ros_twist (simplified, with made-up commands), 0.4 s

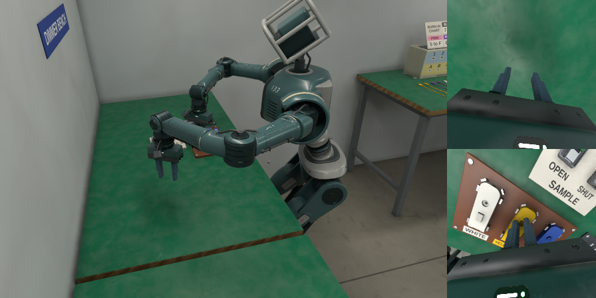R 426 -122 840, 0 -1 -100, 88 -48 0, 11. L 508 276 894, 1 0 -100, 96 -29 1, 44. Base. Camera 281 1246 1560, 3 -86 -50, -100 -2 -2

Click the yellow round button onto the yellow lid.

right_twist: {linear: {x: -0.001, y: -0.006, z: 0.000}, angular: {x: -0.02, y: -0.01, z: 0.04}}
right_gripper: {position: 0.008}
left_twist: {linear: {x: 0.000, y: 0.000, z: 0.000}, angular: {x: 0.00, y: 0.00, z: 0.00}}
left_gripper: {position: 0.044}
cmd_vel: {linear: {x: 0.000, y: 0.000}, angular: {z: 0.000}}
